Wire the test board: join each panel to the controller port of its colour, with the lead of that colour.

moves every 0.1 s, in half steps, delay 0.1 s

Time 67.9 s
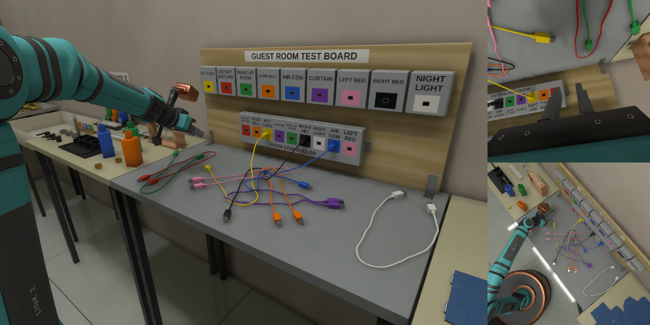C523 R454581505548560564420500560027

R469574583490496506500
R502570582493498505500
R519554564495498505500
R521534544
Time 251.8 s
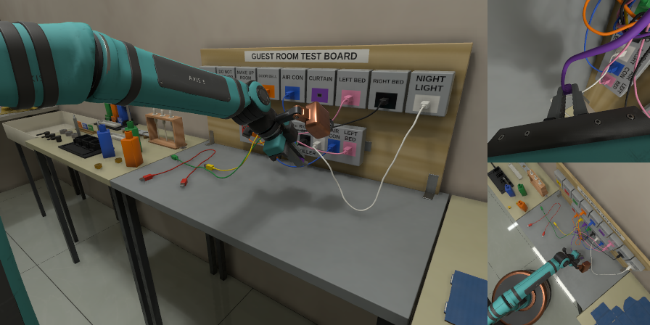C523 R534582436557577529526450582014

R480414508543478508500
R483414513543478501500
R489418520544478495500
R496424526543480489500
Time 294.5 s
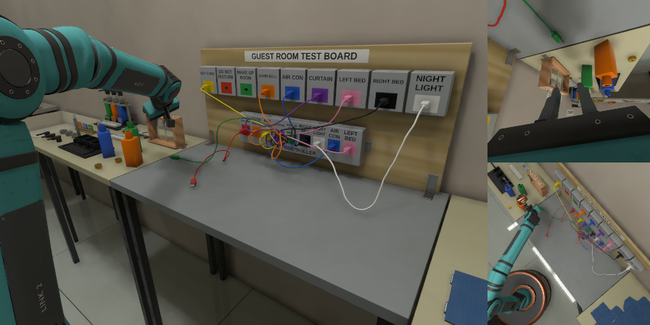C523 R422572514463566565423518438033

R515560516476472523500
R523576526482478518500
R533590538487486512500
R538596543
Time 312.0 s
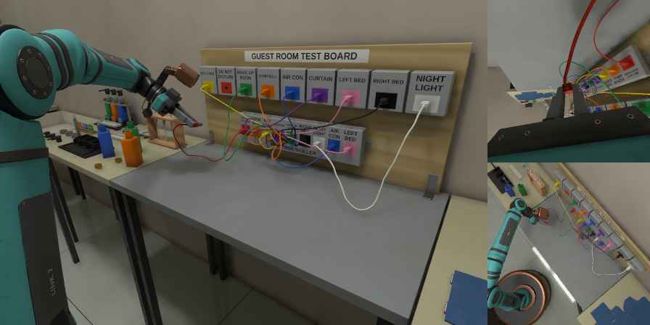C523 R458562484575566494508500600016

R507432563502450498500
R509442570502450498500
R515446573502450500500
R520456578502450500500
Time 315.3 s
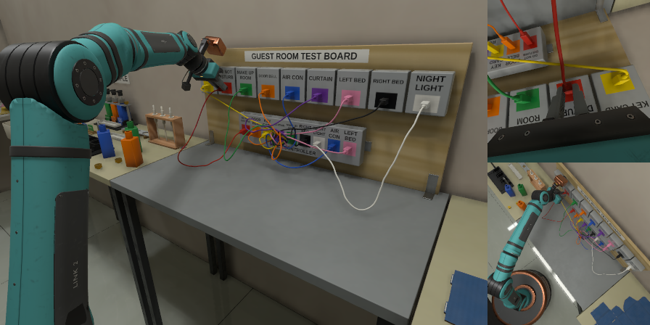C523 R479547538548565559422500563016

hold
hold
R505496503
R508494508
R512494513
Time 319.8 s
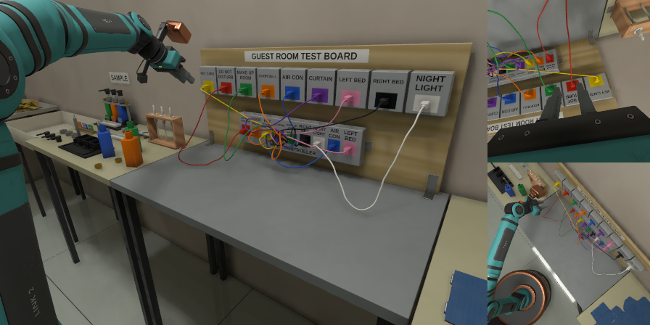C523 R453535506548565559422500563030

hold
hold
hold
hold
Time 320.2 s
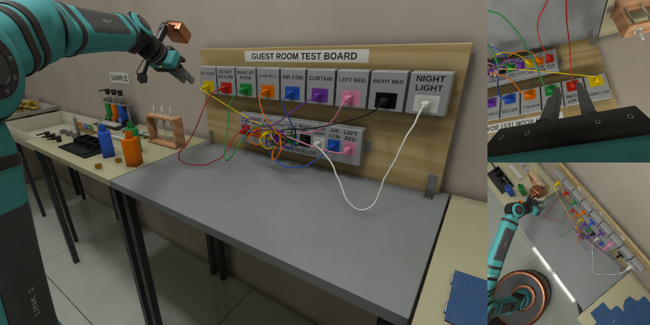C523 R453535506548565559422500563030

done
